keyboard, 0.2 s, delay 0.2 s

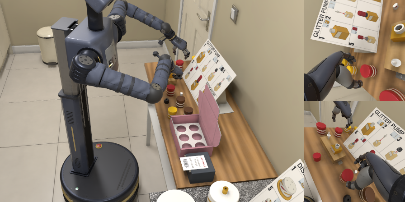R 161 1079 1568, -9 99 11, 78 0 63, 44, tips 15 6 124, 15 87 126, 7 44 75, -10 40 66, -21 39 60. L 235 1080 1864, 17 94 30, -86 0 51, 66, tips 15 -6 125, 24 -87 125, 6 -87 125, -10 -40 66, -21 -39 60. Base. Camera 1187, 2 62 78, 100 -4 0

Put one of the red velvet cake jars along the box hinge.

R> d2 f19 w1 x1
